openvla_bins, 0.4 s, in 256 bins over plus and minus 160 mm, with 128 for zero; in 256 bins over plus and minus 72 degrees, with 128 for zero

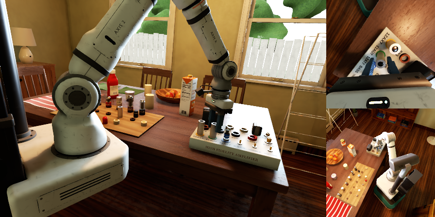R 204 73 761, -7 94 32, -36 -32 88, 37. Base. Camera 400, 6 -94 -32

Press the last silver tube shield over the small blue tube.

129 119 125 128 128 128 87 128 128 128
